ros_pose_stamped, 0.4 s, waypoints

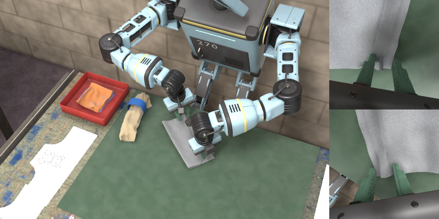R 420 -24 876, -11 16 -98, 74 -65 -18, 30. L 553 138 875, -18 8 -98, -75 63 18, 30. Base. Camera 1402 426 2158, -58 -31 -75, -44 90 -3
right_pose: {position: {x: 0.4201, y: -0.0236, z: 0.8758}, orientation: {x: -0.907, y: -0.411, z: 0.016, w: 0.093}}
right_gripper: {position: 0.0304}
left_pose: {position: {x: 0.5530, y: 0.1384, z: 0.8749}, orientation: {x: 0.423, y: -0.901, z: -0.072, w: 0.065}}
left_gripper: {position: 0.0302}
base: {forward: 0.0000, left: 0.0000, turn_left: 0.000}

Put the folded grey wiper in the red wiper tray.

right_pose: {position: {x: 0.4193, y: -0.0231, z: 0.9186}, orientation: {x: -0.909, y: -0.412, z: 0.003, w: 0.064}}
right_gripper: {position: 0.0334}
left_pose: {position: {x: 0.5518, y: 0.1387, z: 0.9172}, orientation: {x: 0.423, y: -0.904, z: -0.044, w: 0.052}}
left_gripper: {position: 0.0332}
